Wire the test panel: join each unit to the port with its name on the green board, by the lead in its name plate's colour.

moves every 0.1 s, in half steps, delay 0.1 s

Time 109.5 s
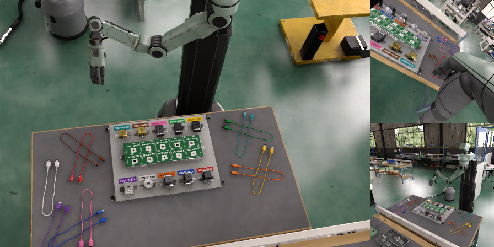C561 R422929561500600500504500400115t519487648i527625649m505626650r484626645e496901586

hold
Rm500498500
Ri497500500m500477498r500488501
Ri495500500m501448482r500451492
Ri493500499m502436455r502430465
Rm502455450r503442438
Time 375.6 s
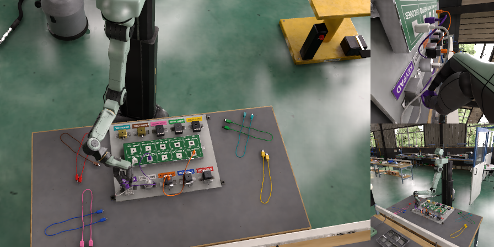C561 R464971420522564426598489519003t518542648i521573650m509554576r486551568e441945535

hold
hold
hold
R502506502502502500500t504514496i503484495
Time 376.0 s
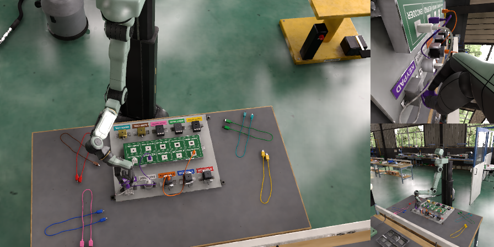C561 R464971420519564425598494519002t517542648i521573650m509554576r486551568e443945536

R502508504t504515496i503483495
R504508502500502500500
R504510498500504500500
hold
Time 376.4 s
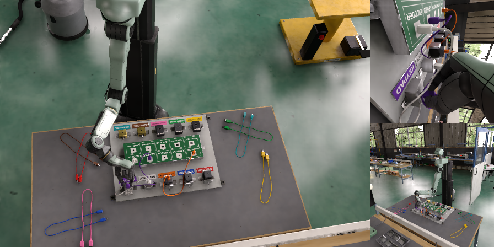C561 R464971421517563425598494517002t517542648i521573650m509554576r486551568e443945537

R504510500502502502500
R502510500
R502510500t504517495i502483494
hold
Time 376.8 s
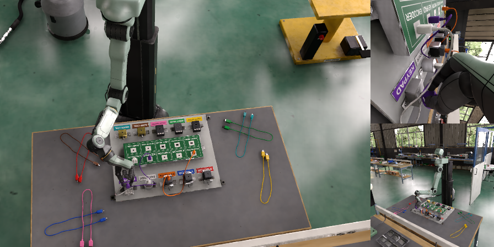C561 R464972421516564425599494516002t517542648i521573650m509554576r486551568e443946538

hold
R502510500t505519494i503480493
R504512500t506522493i504478492
R504514496t506522492i504477491
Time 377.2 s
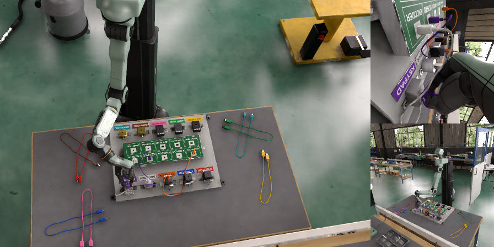C561 R464972421516564424599494516002t516542648i521572650m509554576r486551568e443946539

R504514494
R504514496
R504516498
hold
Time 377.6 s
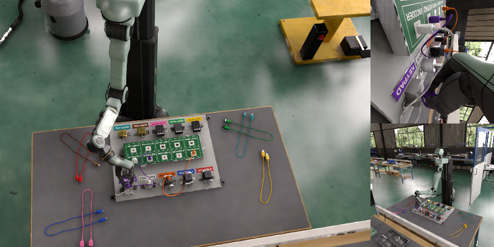C561 R465972421516563424599494516002t515542648i521572650m509554576r486551568e443946538

hold
hold
R502504498t507520493i504479492
R500494498t506519494i503480493
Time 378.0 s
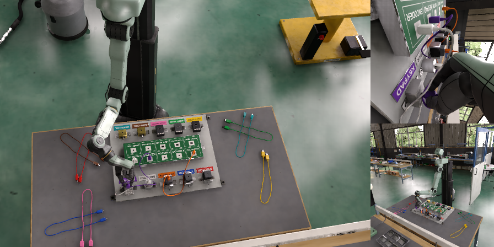C561 R465972421516563424599494516002t515542648i521572650m509554576r486551568e444946539

R500484498t506518494i503481493
R500472500t505515496i503484495
R500460504t504510498i502490497r500501499
R498452508t503508499i501492498
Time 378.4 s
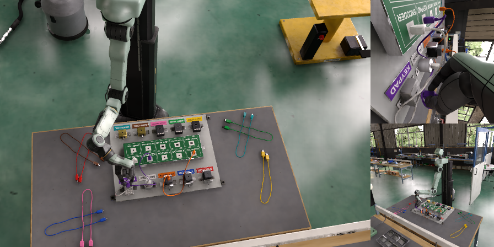C561 R465968421516564425599494516003t517541648i522572650m509554576r486552568e443946538

R498448508t503508498
R498448508t503510497i501490497
R498448508t502509497i501491497
R498452508
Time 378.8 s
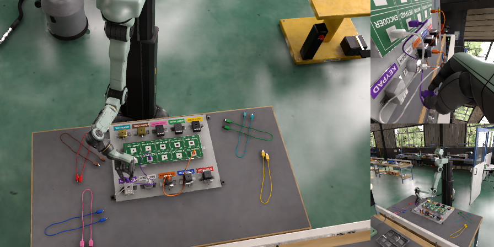C561 R464956423516564425599494516003t519541649i521573650m509554576r486552567e443945537

R500472504r500499501
R500492500
hold
R500500500
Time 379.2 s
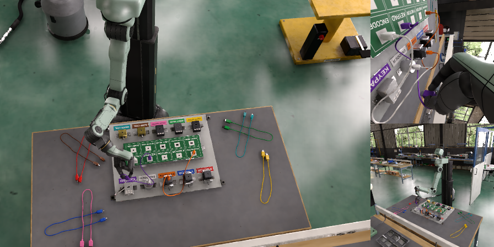C561 R464951424516564425599494516003t519541648i521573650m509554576r486552568e443945536

R500496500
R496478500
R494460500
R490458505
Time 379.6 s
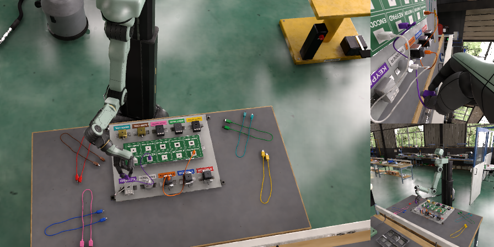C561 R464947424516564425599494516003t519541648i521573650m509554576r486551568e442945535

R488466509
R492480506
hold
hold
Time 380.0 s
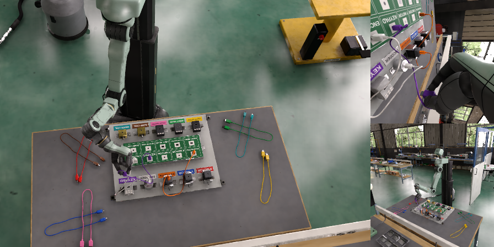C561 R462941425516564425599494516003t519541648i521573650m509554576r486551568e441944533

hold
R498470502
R498440506
R498432508t502510497i502489497
R498434508t501509498i501491498
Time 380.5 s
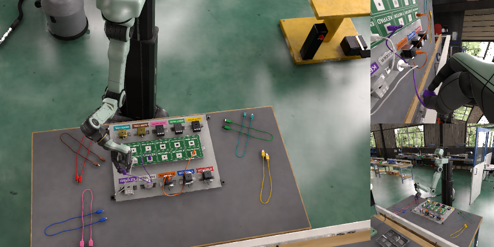C561 R462935425516564425599494516003t519541648i521573650m509554576r486551568e440943530

R498434506
R498434506
R498434508
R498432508t502509498i502490497
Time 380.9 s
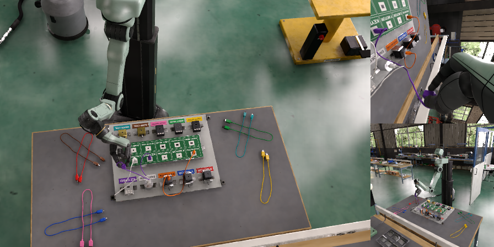C561 R461920427516564425599494516003t518541649i521573651m509554576r486551568e438939523

R498432506t502511497i502488496
R498434506t502509498i502490497
R498434506
R498440506
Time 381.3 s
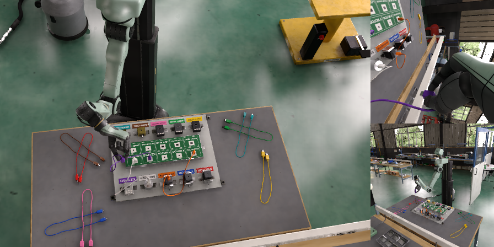C561 R461906429516564425599494516003t519541649i521573650m509554576r486551568e435934514

R498464504
R500488502
hold
hold
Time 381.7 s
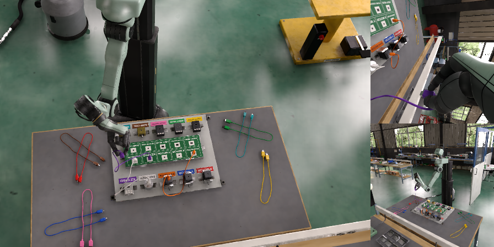C561 R461896430516564425599494516003t519541649i522573650m509554576r486551568e434930508

hold
hold
hold
hold
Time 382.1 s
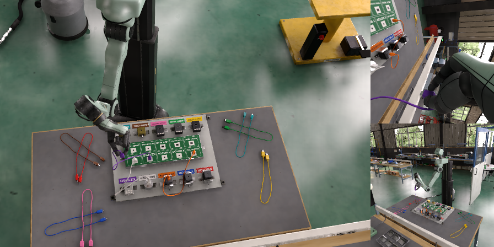C561 R461896430516564425599494516003t519541649i522573650m509554576r486551568e434930508

hold
hold
R502516496
R504538492502500502500
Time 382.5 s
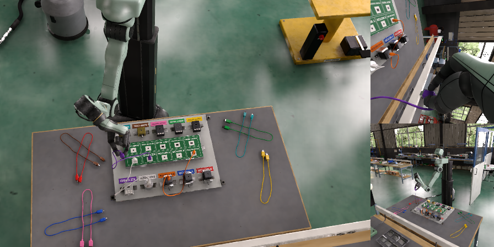C561 R461896430516564425599494516003t519541649i522573650m509554576r486551568e434930508

R507566488506498504500
R509588481508498504500
R509604479508498506500
R509610481508498506500t502511497i501489497
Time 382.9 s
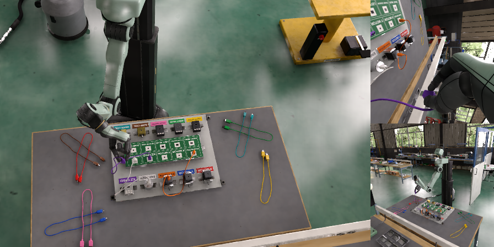C561 R462910427515568428599495517003t519541649i522573650m509554576r486551568e437934514

R509610483508500506500t501512496i501488496
R509610483506500506500t502514496i502486496
R509612485506498508500t502515495i502484495
R507612488508498508500t503517495i503483494
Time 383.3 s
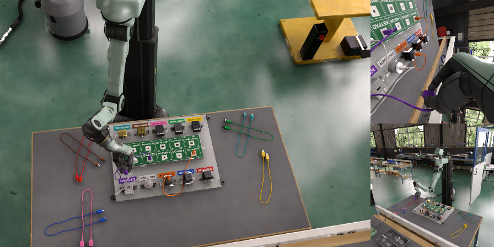C561 R464935423513573432598499517003t519541649i521573650m509554576r486551568e441939522

R505606490508500506500i503482494
R504598492506500504500t503517494
R502574494504500504500
R502546498
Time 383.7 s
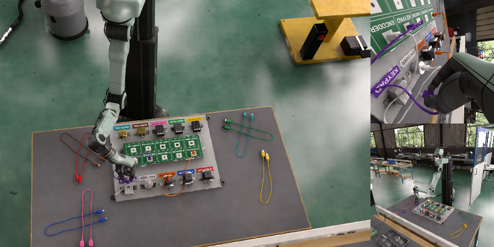C561 R465960420511577437598502519003t519541649i522573650m509554576r486551568e443941526

R502522500
Rt502512497i502487496r500500499
Rt502508498i501491497
hold
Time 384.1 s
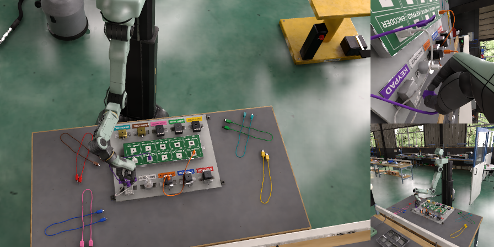C561 R466966420510578438598503519003t519541648i522573651m509554576r486551568e443942527

R498500500
R496504500500498492500t501509498i501492498r500500501
R494508500499498484500
R492512500499500482500t501508498m500500501
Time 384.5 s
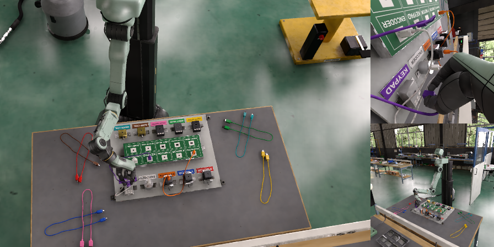C561 R466966420512577438598500519004t519541649i521573650m509554576r486551567e443942528

R492512502499500482500r500500501
R494512502499498480500
R496512500499498482500
R496510500499500490500
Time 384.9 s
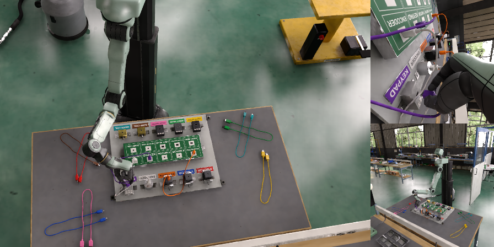C561 R465969421524574437597486520003t519541649i521573651m509554577r486551568e441942529

R498508500
R500506500
R500504500
R498502500
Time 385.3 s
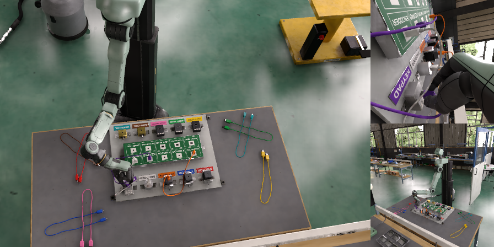C561 R464971420527573437596482520003t519541649i521573651m509554577r486551568e440942529

R494500498
R492500498
R494502498500500502500
R500502500498500508500
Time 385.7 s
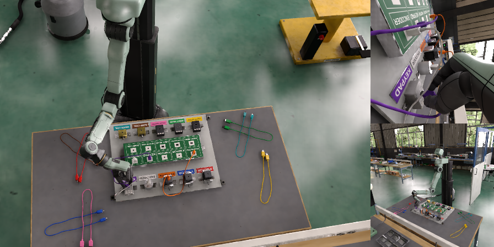C561 R463971420527573437596482520003t519541649i521574651m509554577r486551568e440942529

R506502502497500516500i501490497m500500501
R508504502497500520500t501509497i501489497
R510504501497500520500t502511497i502488497m499500500
R506504500499500512500t502512496i502487496m500500499r500500499
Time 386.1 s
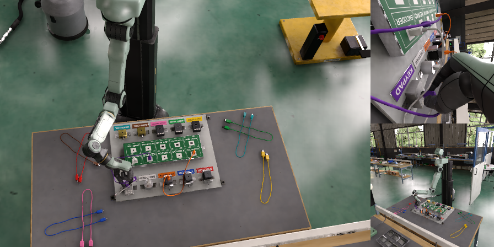C561 R464971421520574436598492520003t519541649i521573651m509554577r486551568e441943530

Rt502513496i502485495
Rt502515496i502484495m500500499
hold
Rt503516495i503483494
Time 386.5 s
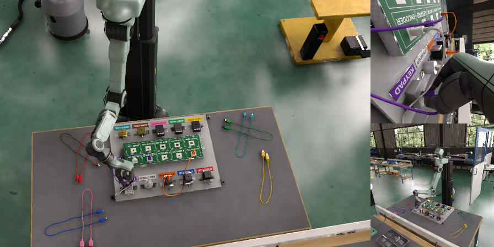C561 R464971421516575435598497520003t518542648i521573650m509554576r486551568e442943530

R500506500500502500500t503517495i503482494
R502508500500504500500i503481494
R502508498500504500500
R502508496500504502500
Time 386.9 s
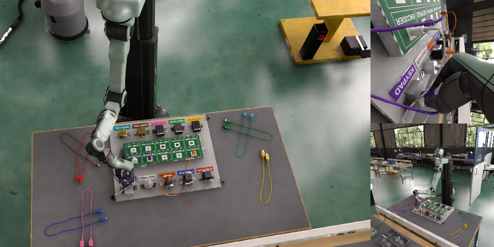C561 R465971421515574435598497520002t518542649i521573650m508554576r486551568e443943531

R502508496502504502500
R502510498
hold
hold
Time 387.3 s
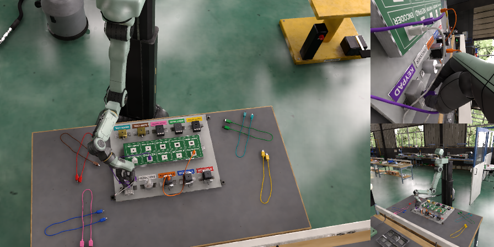C561 R465972420513575435599497517002t517542648i521573651m508554576r486551568e443943531

hold
R498510500t505521492i504477491
Rt506522492i505476491
R498512498i505475490
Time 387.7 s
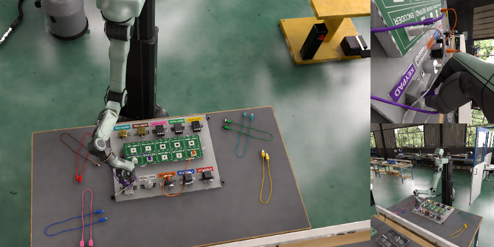C561 R465972421513575435599497517002t517543648i521573651m508554576r486551568e443943532

R498514496
hold
R496516500
hold
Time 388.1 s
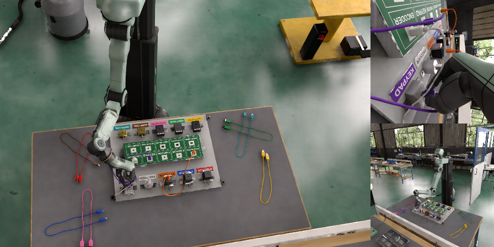C561 R465972421513574434599497517001t517544648i524573651m508554576r486551568e443943532

hold
R498514498
Rt507520493
Rt508524491i502471488
R498516498502502500500t508527489i503468486
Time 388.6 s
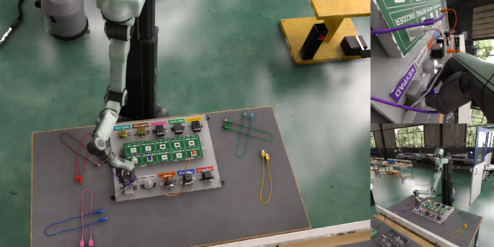C561 R465972421513574434599497517001t517544648i524574651m508554576r486551568e443944532

R498518498502504500500
R498518496502504502500t508527489
R497518490502504502500t510528489i506469487
R498518492502504502500
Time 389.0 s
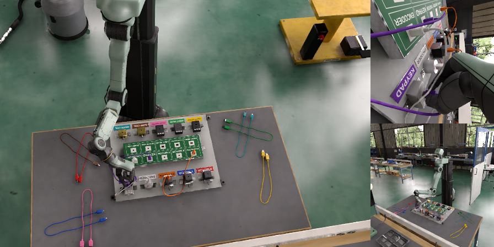C561 R465972421512574434599497514001t517544648i521574650m508554576r486551568e443944533

R498518494500504502500
Rt506528489i506468487
hold
hold
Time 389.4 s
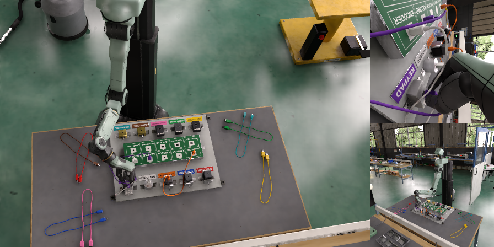C561 R465972421511574433599497512001t516544648i521574651m508554576r486551568e444944533

R496518496
R494520498t508531486i507465484
R496520496t508532486i507464483
R496520492
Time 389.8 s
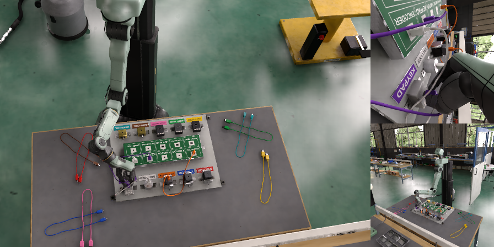C561 R465973421511574433599497513001t516544648i521574651m508554576r486551568e444944534

R496522492t508532486
R494522496
hold
hold
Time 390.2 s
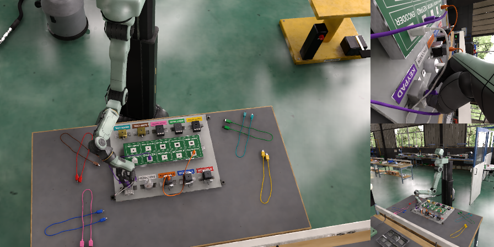C561 R465973421511574433599497513000t515545647i521575651m508554576r486551568e444944534

hold
R494522494t509533485i508461482
Rt509534484i508460481
R494524492
R493526490
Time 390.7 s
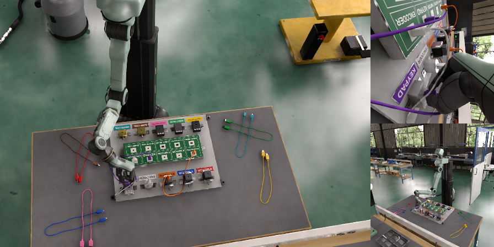C561 R465973421511574433599497513000t515546647i521575651m508554576r486551568e443944534

hold
R492524492
hold
hold
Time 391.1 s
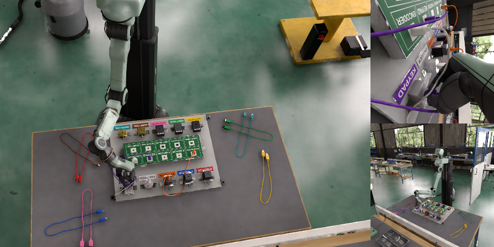C561 R465973421511574433599497513000t514547646i521576651m508554576r486551568e443944534

R492526492
R490526493
R490526493504500502500
R489528489
hold
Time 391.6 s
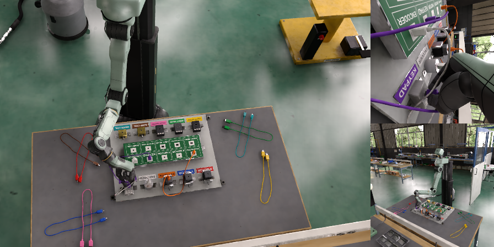C561 R464974421511574433599496513000t513548646i521576651m508554576r486551568e443944534

R490526493502500504500
hold
hold
R490528493
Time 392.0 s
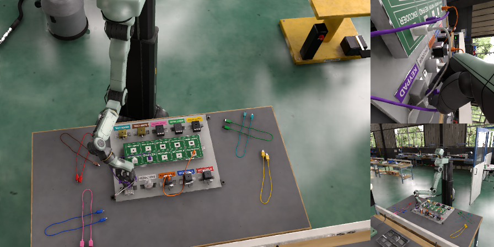C561 R464974421512574433599496514000t513549645i520578651m508554576r486551568e443944533

R488528493
R487528491
R487528489
hold
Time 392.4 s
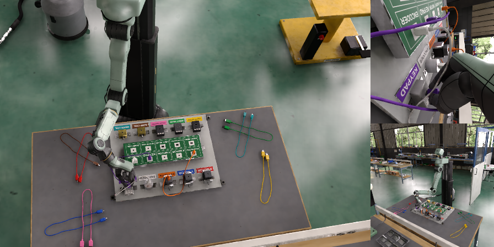C561 R464974421512574433599496514000t512550645i520579651m508554576r486551568e443944533

R487528491
Rt511527488
R489528491
hold
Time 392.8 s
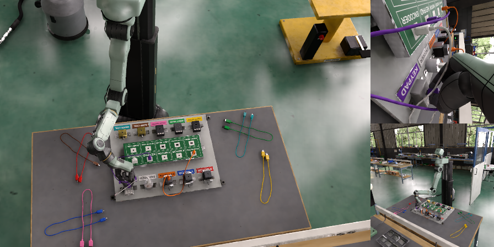C561 R463975421513574434599496514000t512552644i520580651m508554576r486551568e443944533

hold
R491512490
R491502490t509517493i506464487m500500502r500499502
R491502490t507497500i503485495m500499505r500499506
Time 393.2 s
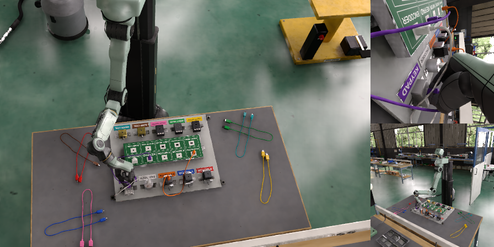C561 R463975421512574434599496514000t513551645i520580651m508554576r486551568e443944533

R490504495t505483503i499499498m500500510r500496509
Rt502481503i495501498m500500507r500497508
Rt501484502m500500507r500499506
Rt500494501i498498499m500500503
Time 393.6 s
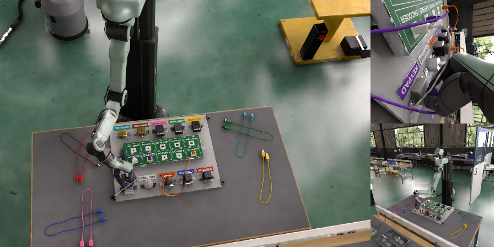C561 R463974420511575434599497514012t520537648i521583650m508553585r486548576e443944533

Rt500499500i499496499m500500503
Ri499495499
R496496498t500501500
R496488502i500494499m500499501
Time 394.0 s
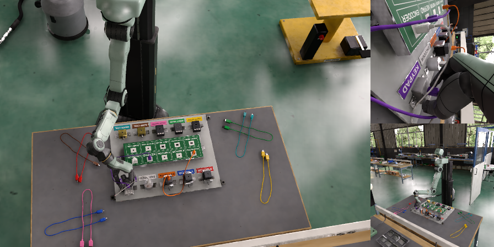C561 R462975420511575434599497514018t520531648i520584650m508553588r486548579e443944533

R496472508i500493499
R495458514
R493444516i500493499
R495430514
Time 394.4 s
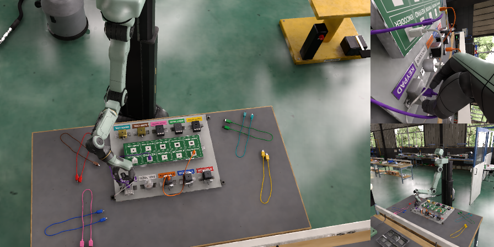C561 R462969422511575434599498513015t520532649i520581650m508552589r486548579e443944533

R498420508500500502500i500501500
R500414504500500504500i500503501
R502424502
R502446500500500502500i500502500
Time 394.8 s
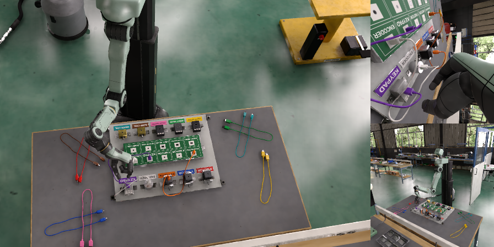C561 R461952424509575434599499513014t520532649i521578650m508552589r486548579e442943530

R500470498
hold
R500500500
hold
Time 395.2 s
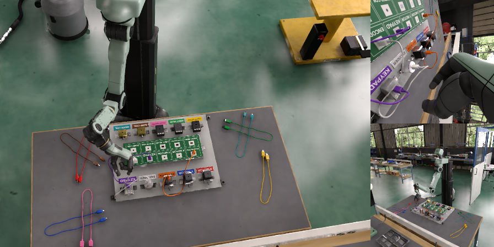C561 R461944424508575434599500513015t520532649i521580650m508552589r486548579e441941527

hold
B505500497
B517500490
B531500482
B541499476
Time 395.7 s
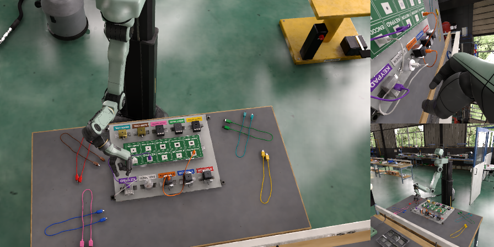C561 R459943422507574433599500511015t520532649i521580650m508552589r486548579e440941524

B546499472
B545499474
B539499477
B529500483
